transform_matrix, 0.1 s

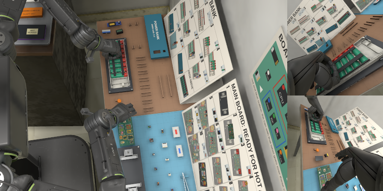R 412 27 936, 0 0 -100, 76 65 0, 81, tips 13 -10 103, 18 89 104, 3 90 105, -10 90 102, -24 88 86. L 419 309 883, 0 0 -100, -100 -6 0, 0, tips 14 -34 91, 16 -44 92, 5 -36 62, -8 -34 55, -18 -33 50. Base. Camera 417 -417 2140, 7 39 -92, 99 -16 1
right matrix: -0.646 0.763 0.002 0.412 0.763 0.646 0.004 0.027 0.002 0.004 -1.000 0.936; gripper: 0.081; thumb: 0.013 -0.010 0.103; index: 0.018 0.089 0.104; middle: 0.003 0.090 0.105; ring: -0.010 0.090 0.102; little: -0.024 0.088 0.086
left matrix: 0.063 -0.998 0.005 0.419 -0.998 -0.063 0.001 0.309 0.000 -0.005 -1.000 0.883; gripper: 0.000; thumb: 0.014 -0.034 0.091; index: 0.016 -0.044 0.092; middle: 0.005 -0.036 0.062; ring: -0.008 -0.034 0.055; little: -0.018 -0.033 0.050
base: 0.000 0.000 0.000

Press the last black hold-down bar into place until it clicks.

right matrix: -0.646 0.763 0.002 0.412 0.763 0.646 0.005 0.027 0.002 0.004 -1.000 0.936; ring: -0.011 0.090 0.102
left matrix: 0.063 -0.998 0.004 0.419 -0.998 -0.063 0.001 0.310 -0.001 -0.004 -1.000 0.872; thumb: 0.015 -0.037 0.089; index: 0.017 -0.039 0.090; middle: 0.005 -0.036 0.060; ring: -0.008 -0.034 0.053; little: -0.018 -0.033 0.048
